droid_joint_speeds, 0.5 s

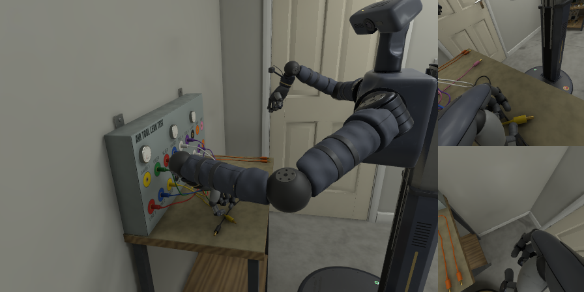R joints 55 70 -35 119 79 -97 91, 467 -302 1050, -8 52 -85, 70 -58 -42, 11, tips 17 28 106, 17 66 108, 6 43 74, -10 40 66, -22 39 60. L joints 57 53 -58 73 107 -105 -80, 457 347 884, -30 12 -95, 28 96 4, 11, tips 18 -28 107, 17 -66 108, 6 -44 75, -10 -40 66, -21 -39 59. Torso joints 682. Base. Camera 170 988 1369, 40 -85 -35, -91 -41 -5

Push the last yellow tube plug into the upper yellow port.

[0.00, 0.00, 0.00, 0.00, 0.00, 0.00, 0.00, 0.89, 0.000, 0.000, 0.000, 0.000, 0.000, 0.000, 0.000, 0.000, 0.000, 0.000, 0.000, 0.000, 0.000, 0.000, 0.000, -0.10, 0.02, -0.02, 0.03, -0.07, 0.10, -0.04, 0.88, 0.000, 0.000, 0.000, 0.000, 0.000, 0.000, 0.000, 0.000, 0.000, 0.000, 0.000, 0.000, 0.000, 0.000, 0.000, 0.000, 0.000, 0.000, 0.000]
